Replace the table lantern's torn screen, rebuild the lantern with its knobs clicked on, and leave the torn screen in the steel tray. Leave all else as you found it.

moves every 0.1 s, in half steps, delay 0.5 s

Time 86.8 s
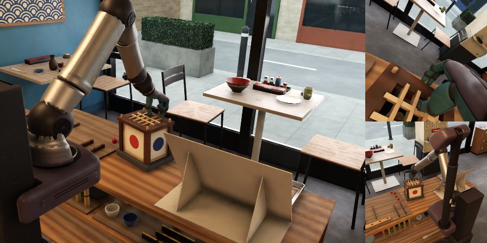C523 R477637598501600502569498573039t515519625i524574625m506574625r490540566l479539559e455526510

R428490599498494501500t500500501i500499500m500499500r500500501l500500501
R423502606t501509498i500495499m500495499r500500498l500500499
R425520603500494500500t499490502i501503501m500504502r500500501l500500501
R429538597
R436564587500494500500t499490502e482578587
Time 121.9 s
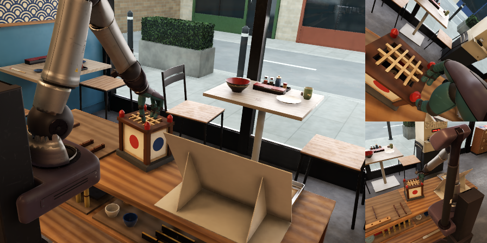C523 R475625566500600500561500579038t515520625i524573626m507573626r491541566l479539560e440509484

R501526497
hold
R505524496t502500500
R507522497t503499501
Rt504497502
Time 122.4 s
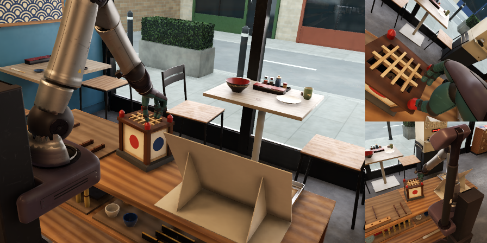C523 R476627568500600500561500580039t514520625i524573626m507573626r491541566l479539560e441510488

Rt505496503
Rt505498502
Rt503502501i500504500m500504500
R505474502t503502500i500506500m500506500
R505448502
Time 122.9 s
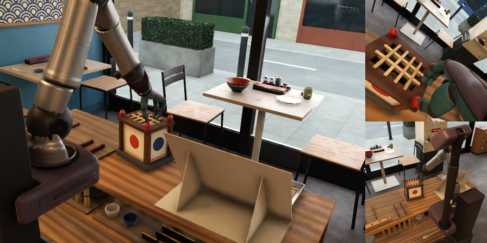C523 R475630566499600498561502579038t513521623i524573626m507573626r491541566l479539560e442511489

R509412505t501504499
R512388507t499503499
R516374510t498501499
R518370514e488488439
R519384515t498499500
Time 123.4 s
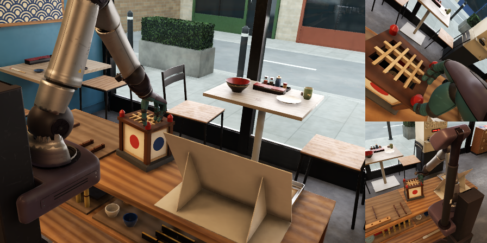C523 R476628567500600499561500579051t517512625i524578626m507579626r491541566l479539560e441511488

R515402513
R511436508
R505464502
hold
R501496497
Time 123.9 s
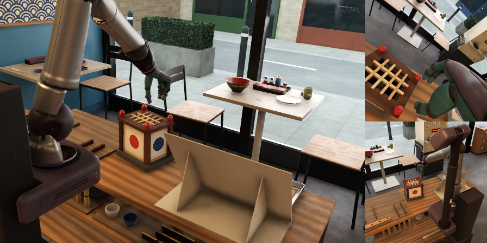C523 R480603570501600500561500579050t516515624i524579626m507579626r491541566l479539560e439507474

hold
hold
hold
R476518510t500503500i500497500m500497500
R450538520t500505500i500495500m500494500
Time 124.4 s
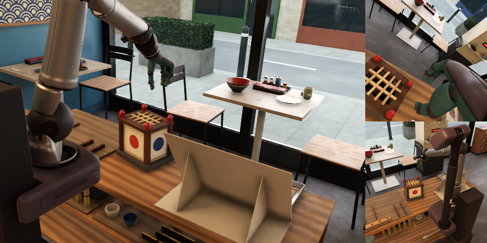C523 R481595571500600500561500579050t515514624i524579626m507579626r491541566l479539560e438507472

R421560534t500505500i500495500
R406572539m500498499
R395576544t501513498i499493499m500493498r499500498l500500498
R393580545t500503499i500497499m500497499r499500500l500499500e509516573
R391580546t500499500i500501500m500501500
R395578544r500500501l500500501
R407568538
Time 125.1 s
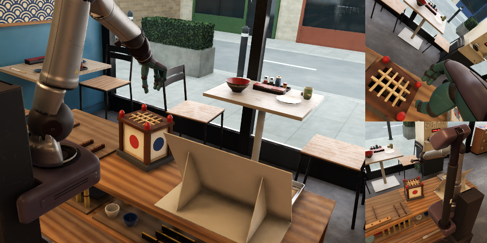C523 R470603576500600500561500579040t515519624i524574626m507574626r491541566l479539560e439508478

R425554530
R454532516
R478516506
hold
hold
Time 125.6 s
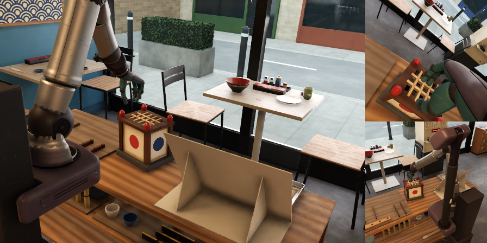C523 R447621587500600499561500579037t515521624i524573625m507573625r490540566l478539560e439512494

R499498498
hold
hold
R516498519
R529498537
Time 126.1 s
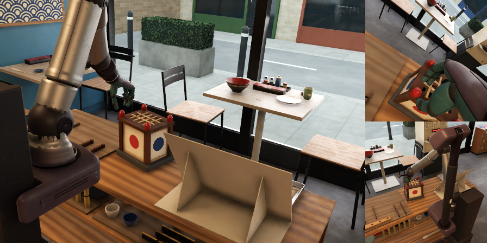C523 R443624589500600500561500579038t515521624i524573625m507573625r490540566l478539560e439514500

R531504536
R519510522
R507514505
R502520499
R501526497e508512516
R501530497
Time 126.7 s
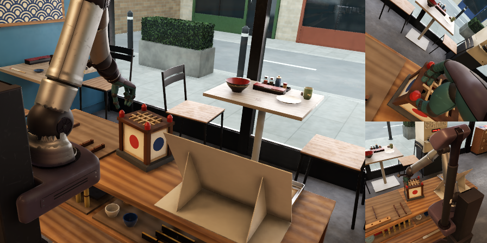C523 R446625594500600500561500579038t515521624i524573625m507574625r490540566l478539560e441516503

hold
R503526496t501499501
hold
Rt502498502
hold
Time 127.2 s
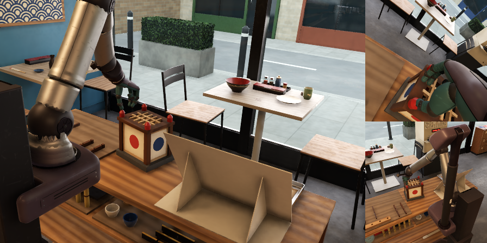C523 R446627595500600500561500580038t514521624i524573625m507574625r490540566l478539560e442518505

Rt503499502
R505524496t504494502i500505500m500505501
R505504496t504492501i500506500m500506500
R507476492t504491501m500505500
R524448481t504492501
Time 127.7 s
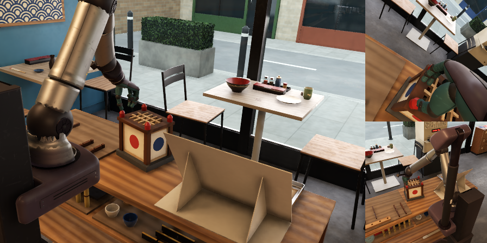C523 R446627595499600499561501580038t513520624i524573625m507574625r490540566l478539560e443518506

R547422464t502494500
R571414445t499501499
R585418437t497503499
R591424436
R591426436e496478415
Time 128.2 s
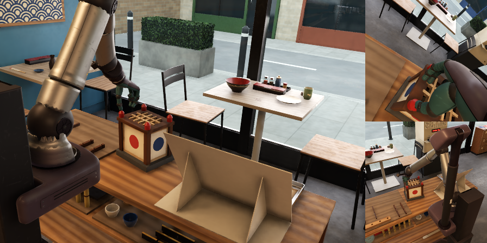C523 R448625594500600499561501579052t517512625i524579625m507579625r490540566l478539560e442517503

R591426436t500501500
R591428436t500501500
R581436443
R566446452
R542464468
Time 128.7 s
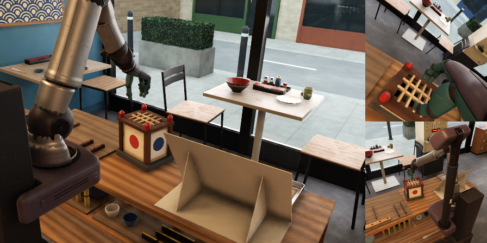C523 R462610584500600500561500579051t515513624i524579625m507579625r490540566l478539560e441510484

hold
hold
hold
hold
hold
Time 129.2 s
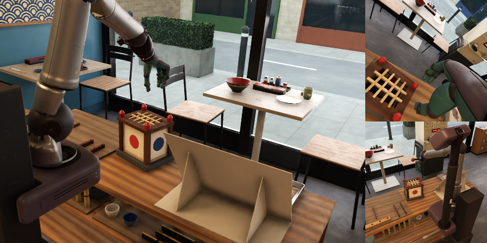C523 R479596573500600500561500579050t515514624i524579625m507579625r490540566l478539560e438507472

hold
hold
hold
hold
hold
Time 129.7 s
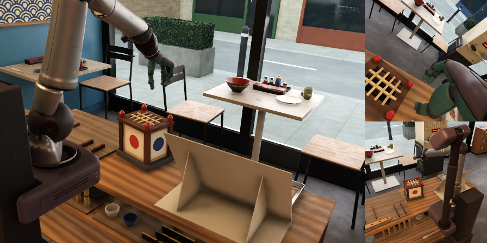C523 R481595572500600500561500579050t515514624i524579625m507579625r490540566l478539560e438507472

hold
hold
hold
hold
hold
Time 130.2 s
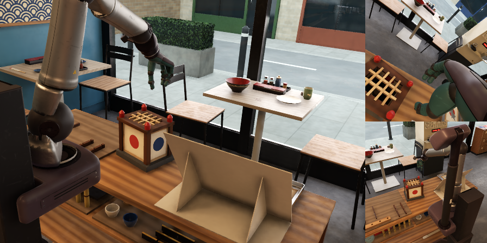C523 R481595572500600500561500579050t515514624i524579625m507579625r490540566l478539560e438507472

done
